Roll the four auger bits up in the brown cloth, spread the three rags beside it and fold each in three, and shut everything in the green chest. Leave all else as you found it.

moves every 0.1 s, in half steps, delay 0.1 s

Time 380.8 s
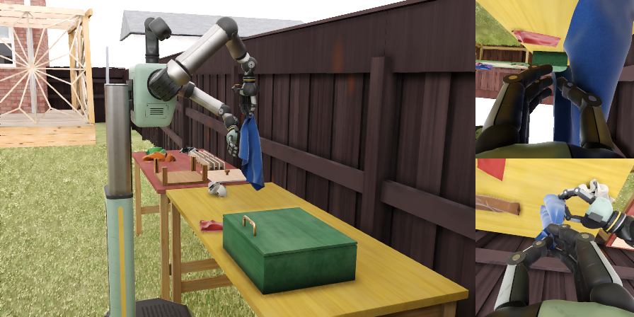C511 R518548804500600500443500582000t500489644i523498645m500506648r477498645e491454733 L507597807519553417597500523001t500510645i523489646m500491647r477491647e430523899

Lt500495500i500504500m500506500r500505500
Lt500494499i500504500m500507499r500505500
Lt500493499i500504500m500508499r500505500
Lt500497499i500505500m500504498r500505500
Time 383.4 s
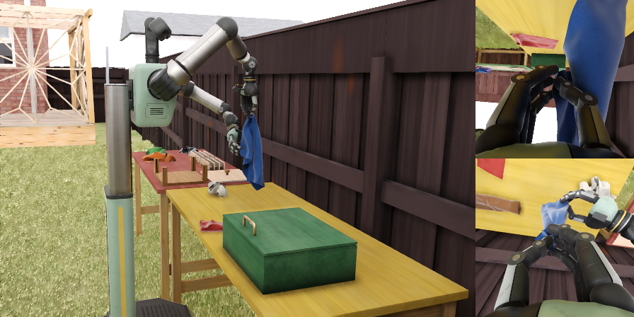C511 R520548804502600501444501583000t500489644i523498645m500506648r477498645e491454733 L509596810520557420597499524000t500508646i523497646m500491649r477502646e430520900

R515498494 L510486516512498499500
R517496494503502495500 L511486518512496499500
R519498493503504495500 L511484520512496499500
R519498493503504495500 L513482519515496500500
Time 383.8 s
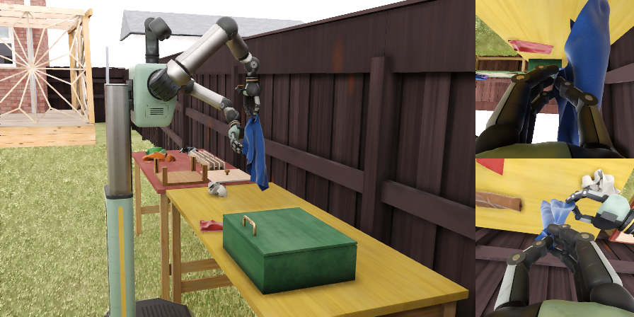C511 R524548803505600502446501584000t500489644i523498645m500506648r477498645e491454732 L512593815523564426596496526000t500508646i523497646m500491649r477502646e430516900

R521498493503504495500 L515480519515496500500
R523498492503504495500 L515480519516496500500
R522500490503504495500 L515480519516496498500
R523500492503504495500 L518478520516496498500
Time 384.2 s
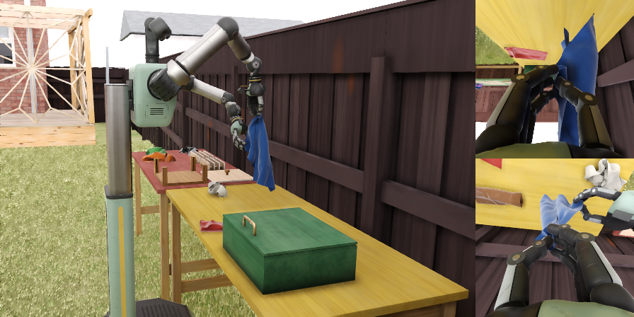C511 R530548803508600504448501586000t500489644i523498645m500506648r477498645e492455731 L515589819525571435596492528000t500508646i523497646m500491649r477502646e431511899

R523502492503504495500 L520478520516496500500e518468489
R525504493502504493500 L520478520516496500500e519466487
R525506491502504493500 L521482517516494500500
R525506491503504495500 L521484517518494499500
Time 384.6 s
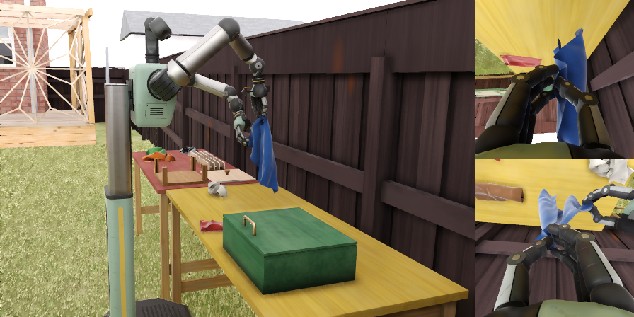C511 R535550802513599505451502587000t500489644i523498645m500506648r477498645e494456730 L520585825528578444595488530000t500508646i523497646m500491649r477502646e434504897

R525508491505504495500 L523482517518496499500
R525512491504504493500 L522484515518496499500
R527516491502504493500e522524498 L522484515518494497500
R527516493503504495500 L522486515518494497500
